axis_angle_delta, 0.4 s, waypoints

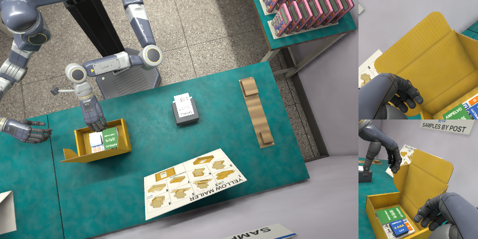R 401 -397 978, 8 51 -85, 85 41 33, 45, tips 15 17 125, 21 77 125, 4 77 125, -12 78 122, -27 80 110. L 492 -178 999, 19 -5 -98, -95 23 -19, 76, tips 15 15 121, 21 -75 125, 4 -76 125, -13 -76 121, -28 -77 109. Base. Camera 813 63 1937, -17 9 -98, 46 89 0

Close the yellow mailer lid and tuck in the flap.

right position: 2.4 -2.3 1.4; rotation: 0.48 0.65 -0.58 12.6; thumb: 0.0 0.0 0.0; index: 0.0 0.0 0.0; middle: 0.0 0.0 0.0; ring: 0.0 0.0 0.0; little: 0.0 0.0 0.0
left position: 1.3 -0.8 6.2; rotation: -0.21 -0.98 0.00 7.1; gripper: 6.2; thumb: 0.0 -1.2 0.3; index: 0.0 0.3 0.0; middle: 0.0 0.3 0.0; ring: 0.0 0.3 0.0; little: 0.0 0.2 0.0
base: 0.0 0.0 0.0
